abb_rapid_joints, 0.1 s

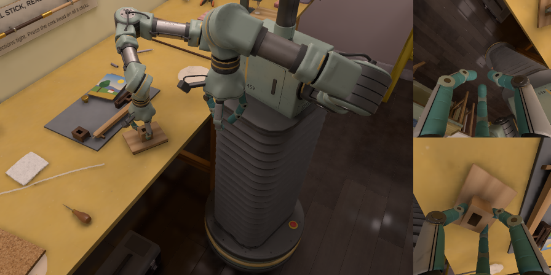R joints 106 51 -114 120 -121 101 -40, 420 -285 62, -3 -16 -99, -24 -96 16, 37, tips 0 -37 149, 16 14 150, -16 14 150. L joints 133 27 -95 88 -101 133 -75, 433 130 390, 0 0 -100, 0 -100 0, 24, tips 0 20 147, 17 -10 147, -17 -10 147. Torso joints 386. Base. Camera 862 524 921, -48 -51 -71, -72 69 0
T_ROB_R: MoveAbsJ [106.1,50.5,-114.4,119.9,-120.7,100.9,-39.8], vmax, fine, tool0;
T_ROB_R: g_MoveTo 37.3;
T_ROB_R: Set_thumb [0.0,-37.4,149.3];
T_ROB_R: Set_index [16.2,13.8,150.4];
T_ROB_R: Set_middle [-16.1,13.9,150.1];
T_ROB_L: MoveAbsJ [132.6,27.3,-95.3,88.1,-101.2,132.9,-74.8], vmax, fine, tool0;
T_ROB_L: g_MoveTo 23.9;
T_ROB_L: Set_thumb [0.0,20.2,146.6];
T_ROB_L: Set_index [17.3,-9.8,146.8];
T_ROB_L: Set_middle [-17.3,-9.8,146.8];
Set_torso [386.5];
Set_base [0.0,0.0,0.0];

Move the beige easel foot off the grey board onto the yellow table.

T_ROB_R: MoveAbsJ [106.2,50.5,-114.4,119.9,-120.6,101.0,-39.8], vmax, fine, tool0;
T_ROB_R: g_MoveTo 62.9;
T_ROB_R: Set_thumb [0.0,-65.4,147.3];
T_ROB_R: Set_index [27.2,20.8,150.4];
T_ROB_R: Set_middle [-27.1,19.9,150.1];
T_ROB_L: g_MoveTo 24.0;
T_ROB_L: Set_index [17.7,-9.6,146.3];
T_ROB_L: Set_middle [-17.7,-9.6,146.3];
Set_base [0.0,0.1,0.0];
